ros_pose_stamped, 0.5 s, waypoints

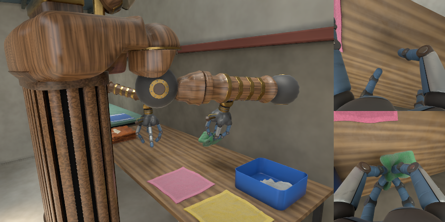R 700 25 204, 4 34 -94, 78 58 24, 19, tips 0 -19 176, 20 -1 176, 0 19 176, -16 -2 174. L 469 376 149, 0 0 -100, -86 51 0, 67, tips 0 44 179, 146 0 157, 0 -43 179, -146 0 157. Base. Camera -314 -770 649, 62 76 -22, 77 -64 -4
right_pose: {position: {x: 0.6999, y: 0.0248, z: 0.2041}, orientation: {x: -0.428, y: -0.887, z: -0.163, w: 0.057}}
right_gripper: {position: 0.0190}
right_thumb: {thumb_x: 0.0000, thumb_y: -0.0194, thumb_z: 0.1757}
right_index: {index_x: 0.0204, index_y: -0.0006, index_z: 0.1760}
right_middle: {middle_x: 0.0003, middle_y: 0.0192, middle_z: 0.1759}
right_ring: {ring_x: -0.0162, ring_y: -0.0018, ring_z: 0.1740}
left_pose: {position: {x: 0.4688, y: 0.3759, z: 0.1490}, orientation: {x: 0.496, y: -0.868, z: 0.002, w: 0.001}}
left_gripper: {position: 0.0674}
left_thumb: {thumb_x: 0.0000, thumb_y: 0.0437, thumb_z: 0.1788}
left_index: {index_x: 0.1457, index_y: 0.0000, index_z: 0.1575}
left_middle: {middle_x: 0.0002, middle_y: -0.0433, middle_z: 0.1788}
left_ring: {ring_x: -0.1463, ring_y: -0.0001, ring_z: 0.1571}
base: {forward: 0.0000, left: 0.0000, turn_left: 0.000}

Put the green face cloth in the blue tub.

right_pose: {position: {x: 0.7044, y: -0.1693, z: 0.2139}, orientation: {x: -0.417, y: -0.892, z: -0.162, w: 0.059}}
right_gripper: {position: 0.0047}
right_thumb: {thumb_x: 0.0000, thumb_y: -0.0055, thumb_z: 0.1676}
right_index: {index_x: -0.0021, index_y: 0.0000, index_z: 0.1624}
right_middle: {middle_x: 0.0001, middle_y: -0.0025, middle_z: 0.1634}
right_ring: {ring_x: 0.0010, ring_y: 0.0003, ring_z: 0.1635}
left_pose: {position: {x: 0.4687, y: 0.3757, z: 0.1491}, orientation: {x: 0.496, y: -0.868, z: 0.002, w: 0.001}}
left_gripper: {position: 0.0679}
left_thumb: {thumb_x: 0.0000, thumb_y: 0.0439, thumb_z: 0.1788}
left_index: {index_x: 0.1458, index_y: 0.0000, index_z: 0.1574}
left_middle: {middle_x: 0.0002, middle_y: -0.0439, middle_z: 0.1791}
left_ring: {ring_x: -0.1469, ring_y: -0.0001, ring_z: 0.1569}
